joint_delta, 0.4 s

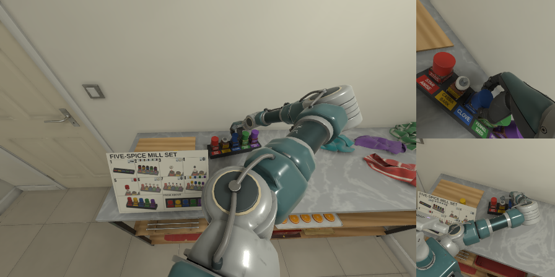R joints 76 123 -121 84 101 -12 3, 129 -723 113, 0 0 -100, 68 -73 0, 35, tips 12 21 124, 25 71 125, 8 71 125, -10 43 55, -22 42 51. Torso joints 846. Base. Head -70 45. Camera 77 -84 710, 24 -66 -71, -94 -34 0

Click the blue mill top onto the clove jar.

R497504507503500493498503t500498500i500501500m500501500r500500500l501500501 E500500
